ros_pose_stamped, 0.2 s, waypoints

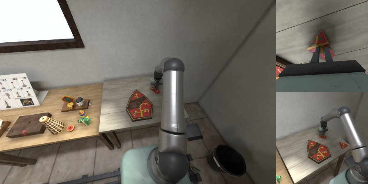R 646 -149 27, 0 0 -100, -20 -98 0, 17. Camera 10 137 732, 65 -11 -75, -17 -99 0
pose: {position: {x: 0.6461, y: -0.1488, z: 0.0267}, orientation: {x: -0.995, y: 0.100, z: 0.000, w: 0.002}}
gripper: {position: 0.0171}

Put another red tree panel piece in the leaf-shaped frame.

pose: {position: {x: 0.6451, y: -0.1487, z: 0.0387}, orientation: {x: -0.995, y: 0.100, z: 0.000, w: 0.002}}
gripper: {position: 0.0005}
